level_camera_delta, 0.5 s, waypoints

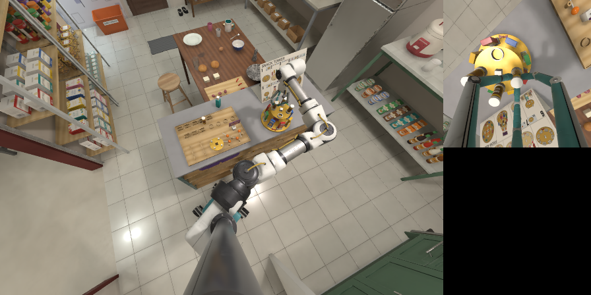R 380 853 675, 0 100 3, -70 -2 71, 22, tips 0 -18 199, 14 8 199, -15 9 199. Base. Head -50 68. Camera 1040, 0 93 37, 100 0 0

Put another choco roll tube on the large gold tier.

R500500500500500500502t500498500i501500501m498500500 B500500500 E500500
